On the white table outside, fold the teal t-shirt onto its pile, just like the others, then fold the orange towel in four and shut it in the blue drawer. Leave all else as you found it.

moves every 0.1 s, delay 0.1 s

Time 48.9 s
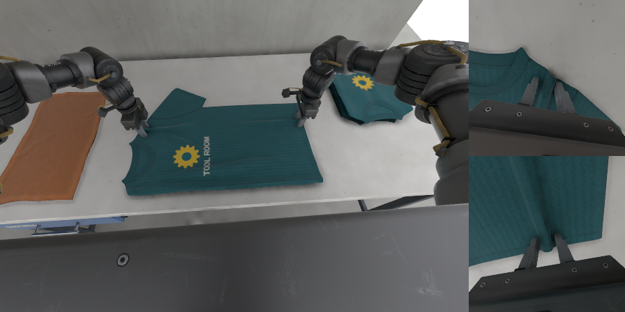C561 R568661379500600500494500600032e600567335 L413661367500600500493500600033e390564318

R501503500499500500495 L500503500500500500494
R501504500
L499504500
hold
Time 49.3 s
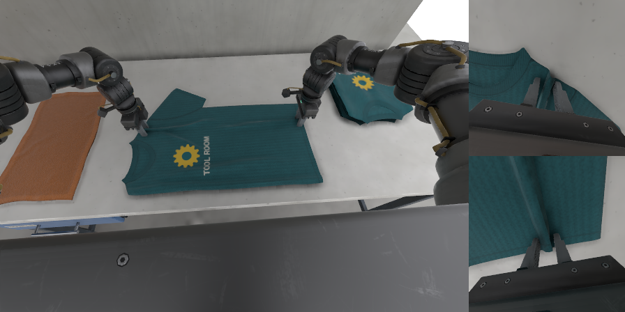C561 R568661379499600500494500600028e600567335 L413661366501600500493500600027e390564318

R501504500500500500494 L499504500499500501495
L499503500
L500504500500500500500
hold
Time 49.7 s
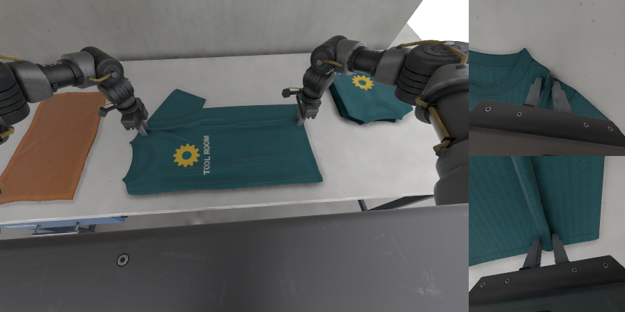C561 R568661379499600500494500600022e600567335 L413661366500600499493501600023e390564319

R500503500499500499495 L499503500500500500494
hold
R500504500 L499504500
hold
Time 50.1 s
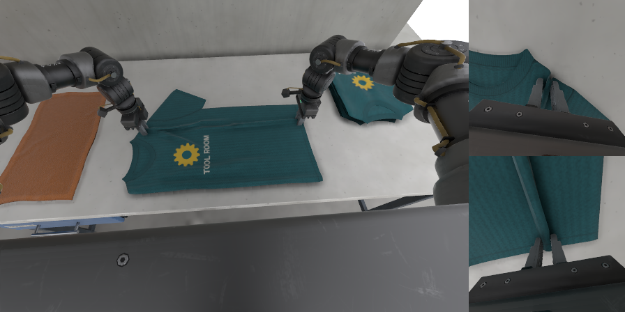C561 R568661379500600499494501600017e600567335 L413661366500600500493500600017e390564318

R500504500500500500494 L499504500500500500495
hold
hold
R501503500
R501504500500500500494 L499504500499500500494
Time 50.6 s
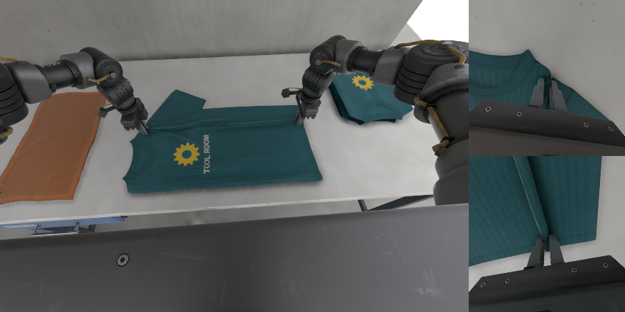C561 R568661379500600500494500600012e600567335 L413661367501600500493500600012e389564318

R500504500500500500494 L499504500499500500494
hold
L500504500500500501500
hold
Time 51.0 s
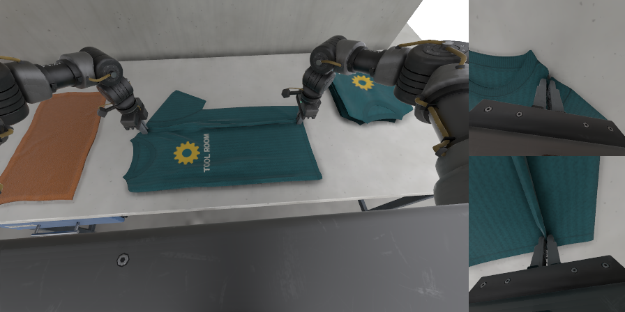C561 R568661379500600500494500600004e600567335 L413661367501600499493501600005e390564318

hold
hold
L499503500
hold
R500503500 L499504500
hold
hold
R500504500
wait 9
R500503500
hold
hold
R500504500
hold
hold
hold
hold
hold
hold
hold
R500503500
hold
R500504501
hold
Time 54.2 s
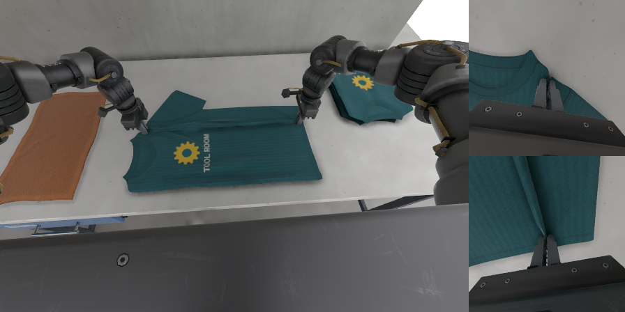C561 R568661379500600500494500600004e600567335 L413661366500600500494500600005e390564318

hold
hold
hold
R500503500
hold
R500504500
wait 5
R500503500
hold
R500504500
hold
hold
hold
R500501499 L499501499
R501499497 L499498497
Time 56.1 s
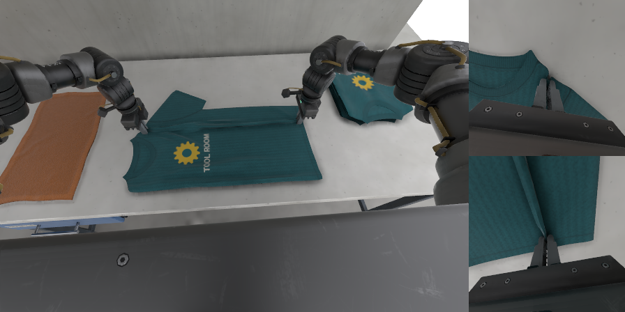C561 R568661379500600500494500600004e600567335 L413661366500600500494500600005e390564318

R501495496 L500495496
R501491494 L500492494
R500488492 L500488492
R501487491 L500486491
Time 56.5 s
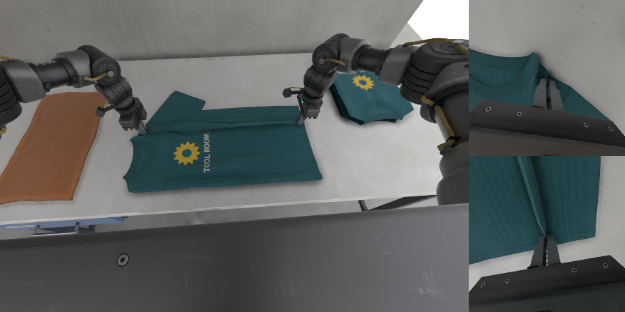C561 R569659377500600500494500600004e603566333 L413659364500600499493501600005e388562317

R501485491 L500485490
R501483490e511486497 L501484489
R501482487e511480497 L501482488
R502480486e511477497 L501480486
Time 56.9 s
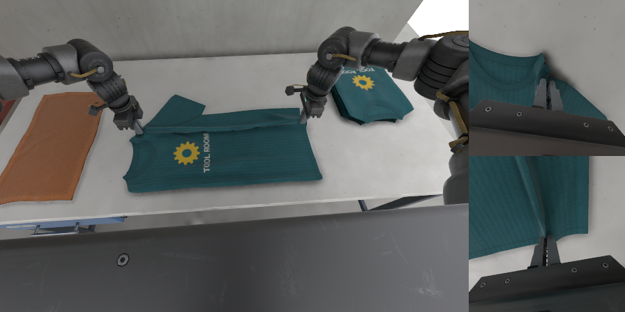C561 R569652372500600500494500600004e607561332 L413652360500600500493500600005e383559314

R502478484e511476496 L500478484e487481491
R502477482e511476495 L500477483e487477491
R501477482e511474495 L500477482e489475493
R502478482e510474494 L501477482e491475493
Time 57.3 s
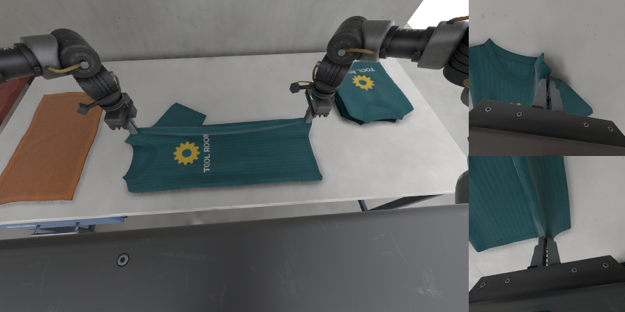C561 R570643366500600500494500600004e612551331 L413643353500600500493500600005e378551311

R501477482e509475494 L501477482e490478491
R502477481e510479493 L501478481e492479491
R502478481e509479492 L501479480e492478491
R502478480e508477492 L501477480e491479489
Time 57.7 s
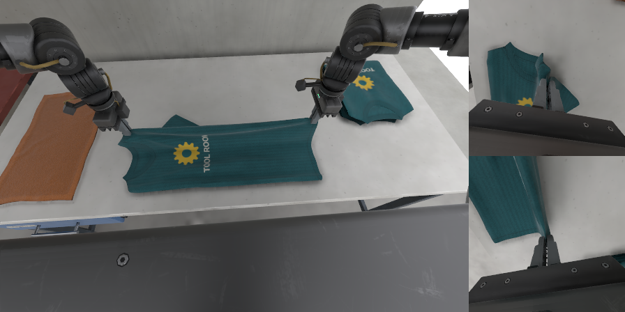C561 R570634358500600500494500600004e616542328 L414634345500600500493500600005e374542307

R502479480e508480491 L501478480e491479489
R501478479e509484491 L501478480e494477489
R502479479e510485490 L501479479e493479488
R502479479e508482490 L500479479
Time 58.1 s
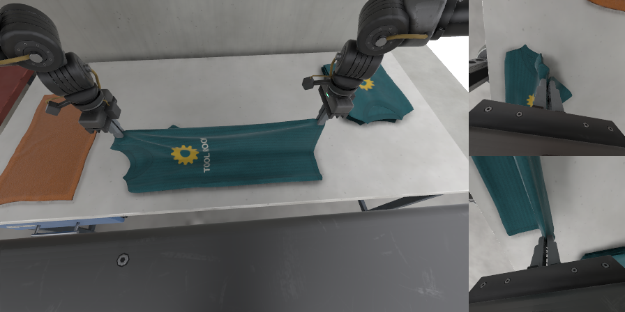C561 R571624350500600500494500600004e620533324 L414624337500600500493500600005e371533303

R502479479e505478490 L501479478
R501480478e507480489 L501480478e493483487
R502480478 L501481478e496479487
R502480478 L501480478e495480486
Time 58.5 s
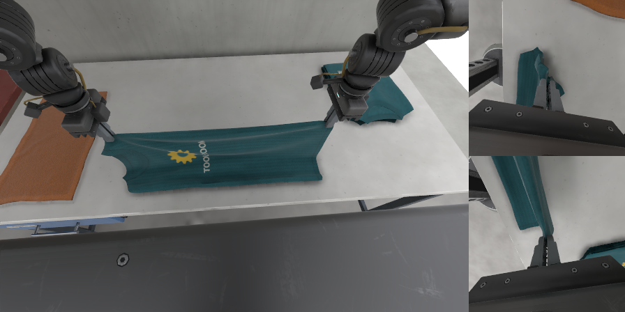C561 R572616341500600500494500600004e624525320 L415616328500600500493500600005e368526297

R502481478 L502481478
R502483479e505484489 L501483479
R502485481499499500500e503480488 L500485481
R501486484e503483489 L500486483
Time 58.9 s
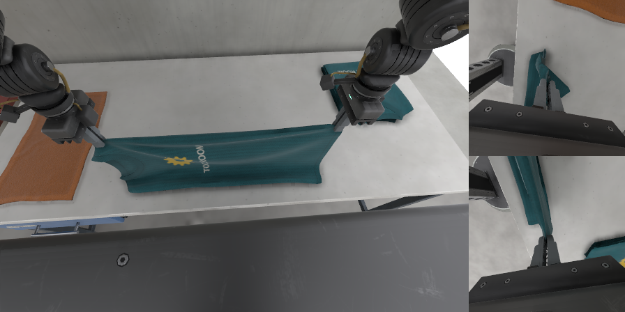C561 R572609333500600500494500600004e626520315 L415609320500600500493500600005e365520292

R501488485e503489491 L501488485500499500500
R502490487 L501490487
R502492488 L501491488e498491492
R501493490 L501492490e500489493
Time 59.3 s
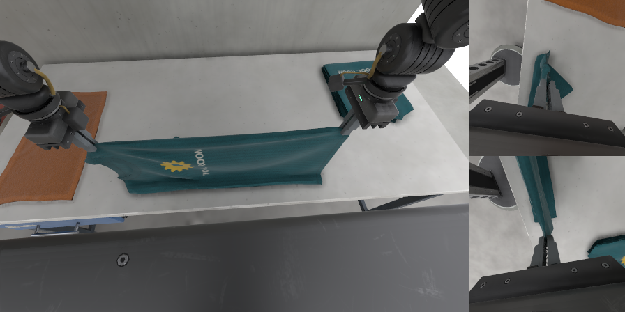C561 R573604326500600499493501600004e628514311 L415604313500600500493500600005e364517287

R500494492 L500494492e501489494
R500495494 L500496494e501491495
R500497496
L500499499
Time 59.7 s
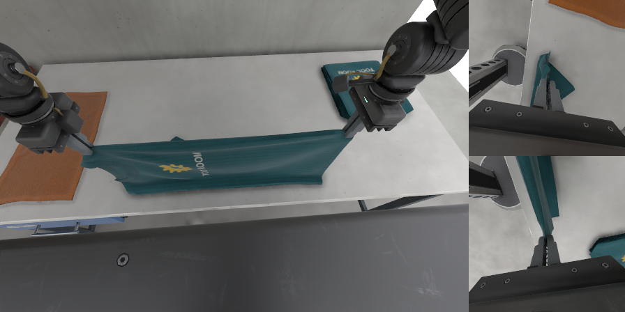C561 R573601323500600499493501600004e629512309 L416601310500600500493500600005e364512285

hold
hold
hold
hold
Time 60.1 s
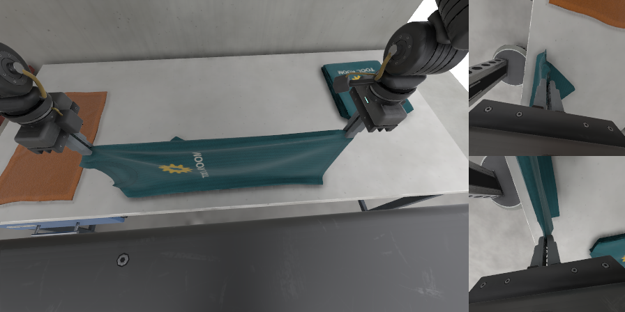C561 R573601322500600499493501600004e629512308 L416601310500600500493500600005e364512284

hold
hold
hold
hold
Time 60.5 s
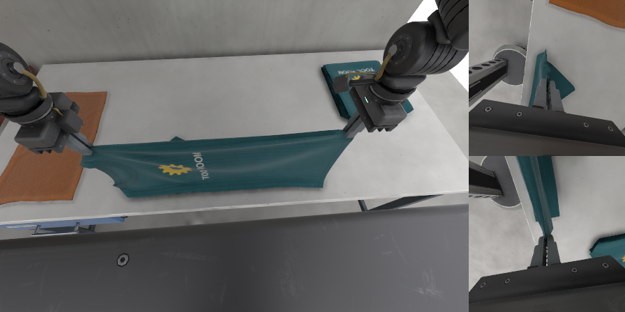C561 R573601322500600499493501600004e629512309 L416601310500600500493500600005e364512284

hold
hold
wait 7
R500501502 L500501502
R500503504 L500503504499500500500
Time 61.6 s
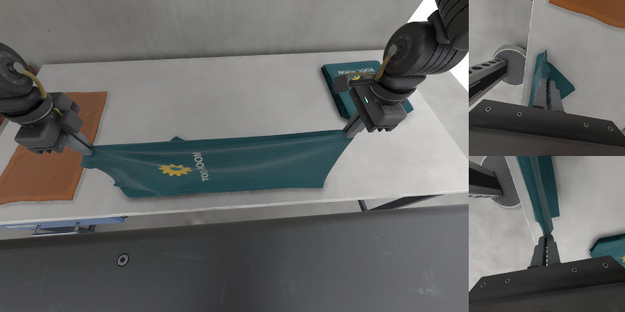C561 R573601322500600499493501600004e629512309 L416601310500600500493500600005e364512284

R500505507499500500500 L499505506
R500506509 L499506508499500500500
R500507510498500500500 L499507510498500500500
R499509511498500499500 L499508511498500500500
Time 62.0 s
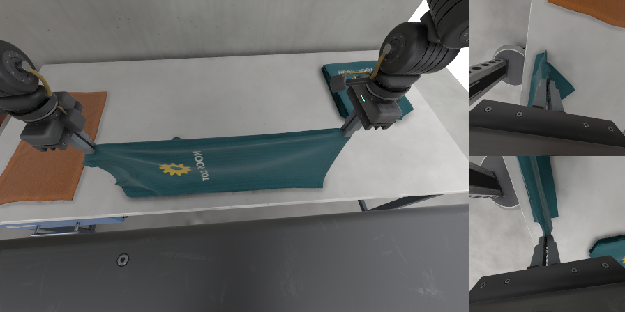C561 R573603325500600498493502600004e629514310 L415603312500600498493502600005e365513286

R499510513497500499500 L499510513498500500500
R499512515 L499512515498500500500
R499513516497500500500 L499514516497500500500
R499514517497500500500 L499514517497500500500
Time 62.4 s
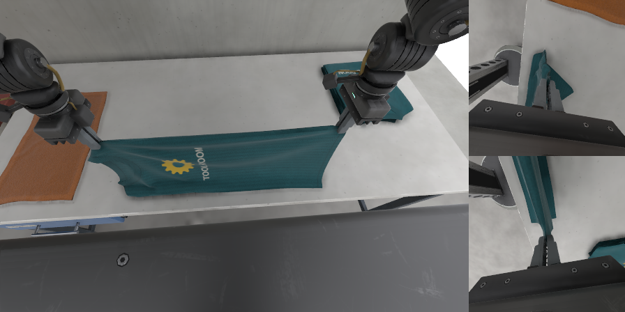C561 R573607330500600495493505600004e626517314 L415607317500600495493505600005e367516291

R500515518497500500500 L499515518497500500500
R500516518497500500500 L499516518497500500500
R499517518497500499500 L498517518497500500500
R499517519497500499500e486507513 L498516518497500500500e512507516
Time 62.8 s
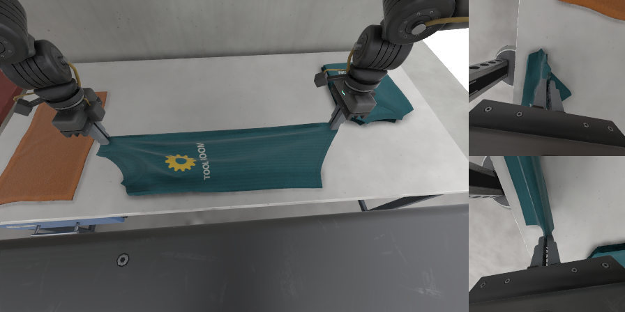C561 R572614338500599490493510599004e622521319 L415614325500600490493510599005e370520297

R499516518497500500500 L499516518497500499500
R499516517497501500500 L499516518497500499500
R499517517497501500500 L499517517497500500500
R499517517497500499500 L499517517497500500500
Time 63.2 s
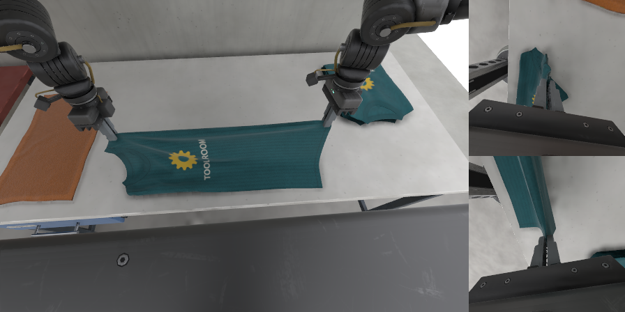C561 R572620344501599485493515599004e617525324 L414620332501599486493514599005e375524304

R499517517497500499500 L499518516497500500500
R499517517497500500500 L499517516497500500500
R499518516497500500500 L499517516497500500500
R499518515497500500500 L499517516497500500500
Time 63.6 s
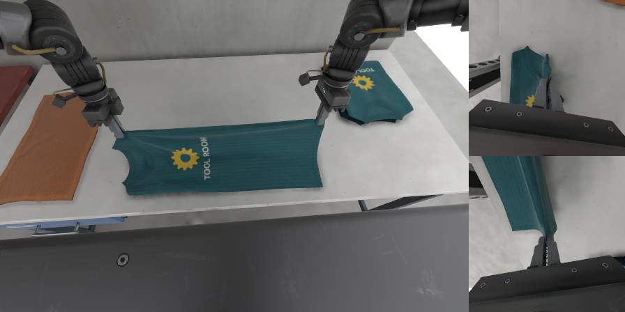C561 R571627352501598480494520598004e610531330 L414627339502598481493519598005e381529310

R499518516497500500500 L499518516497500500500
R499518515497500500500 L499518516497500500500
R499518515497500499500 L499518515497500500500e516520513
R499518515497500499500 L499519514497500500500
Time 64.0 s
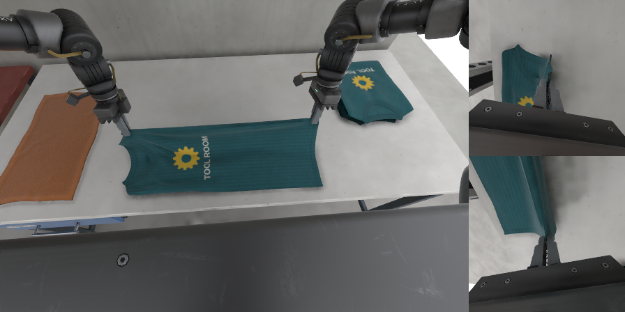C561 R571636359501597475494525597004e602537334 L413636346502597475493525597005e388536317

R499518515497500499500 L499519514496500500500
R499518515497500500500 L499518515497500500500
R500518514497500500500 L499518514497500500500
R500518513497500500500 L499518513497500500500
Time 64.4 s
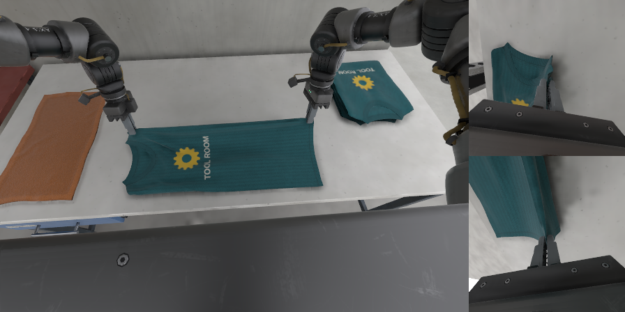C561 R570644365502595470494530595004e592544338 L413643353502595470493530595005e396544322

R499517512497500499500 L499517512497501500500
R499516511497500499500 L499516511498500500500
R500514509 L499514509498500500500
R500512508498500500500 L499512508498500500500
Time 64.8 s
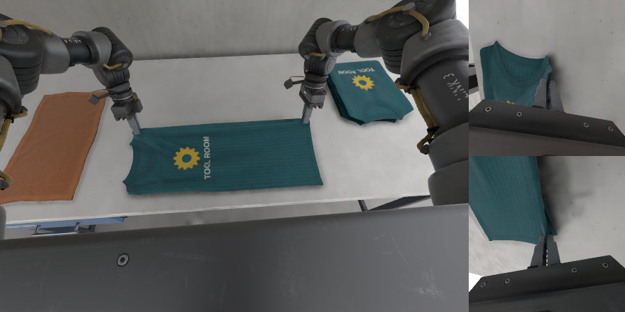C561 R570651371502594466494534594004e580553341 L413651358503594466494534594005e407552327

R500510506 L500510507
R500509506e480521499 L500509506499500501500
R500507504499500499500e482518498 L500507504
R499505503e484514499 L500505503499500500500
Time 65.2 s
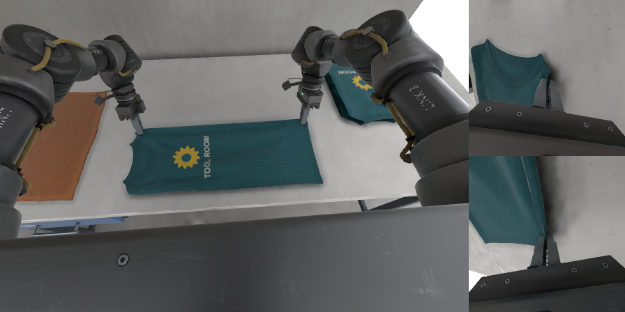C561 R570656374502593464494536593004e572561341 L412656361503593464494536593005e416560329

R500502502
L500500501
hold
hold
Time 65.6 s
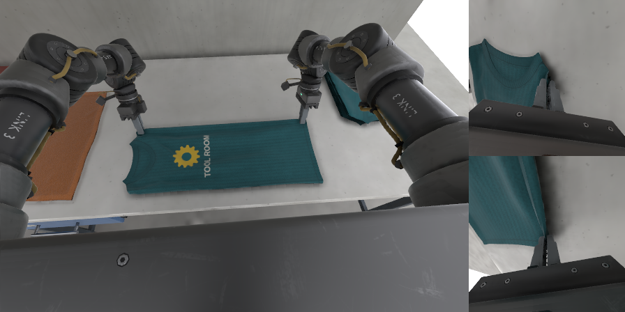C561 R570657375503593463494537593004e567564341 L412657362503593463494537593005e420563329

hold
hold
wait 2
R500499500500500501507e497504499 L500499500500500500506e504505500
R500499500500500501518e494506499 L500498501500500500517e506508500
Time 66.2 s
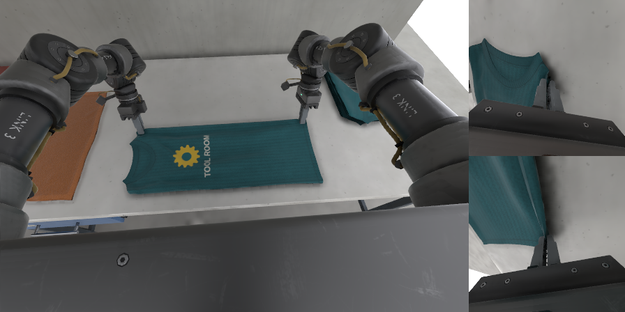C561 R570657375503593463494537593004e567564341 L413656362503593463494537593005e420563329

R499498500 L500498501e507507500
R499498500 Le505506500
R499498500
R500499500 L500499500
